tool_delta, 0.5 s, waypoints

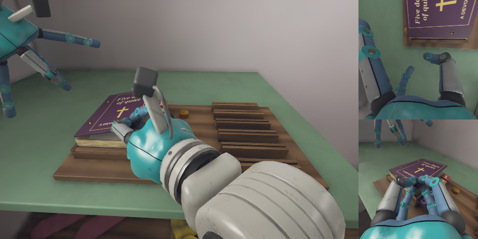R -72 158 223, -60 16 78, 71 56 43, 4, tips 0 -9 123, 9 0 123, 0 9 123, -8 0 123. L -224 120 314, 35 88 33, 65 2 -76, 31, tips 0 23 123, 96 0 108, 0 -22 123, -96 0 108. Base. Head 12 34. Camera 234, 0 55 83, 100 0 0

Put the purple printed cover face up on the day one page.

R500498480501499500516t500491500i509500500m500508500r491500500 L514500501502481480501t500500500i501500500m500500500r499500500 B500500500
